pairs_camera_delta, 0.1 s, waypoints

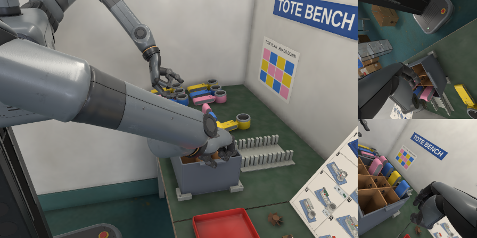R 102 103 697, 28 70 66, 73 -60 33, 18, tips 17 29 123, 25 64 124, 6 64 124, -13 41 66. L -9 -117 990, 87 46 19, 38 -87 32, 45, tips 17 -16 124, 26 -77 125, 6 -78 125, -13 -40 67. Base. Camera 1403, -1 -87 -50

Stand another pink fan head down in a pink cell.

R: position x=+1 y=+0 z=+1 rotation rx=-0.3 ry=-0.3 rz=+0.1 grip=+1 thumb thumb_x=+0 thumb_y=-1 thumb_z=+0 index index_x=+0 index_y=-1 index_z=+0 middle middle_x=+0 middle_y=+0 middle_z=+0 ring ring_x=+0 ring_y=+0 ring_z=-1 | L: position x=-35 y=-52 z=+93 rotation rx=+28.8 ry=+18.2 rz=+18.4 grip=+1 thumb thumb_x=+0 thumb_y=+2 thumb_z=+0 index index_x=+0 index_y=+0 index_z=+0 middle middle_x=+0 middle_y=+0 middle_z=+0 ring ring_x=+0 ring_y=+0 ring_z=+0 | base forward=+0 left=+0 turn_left=+0.0
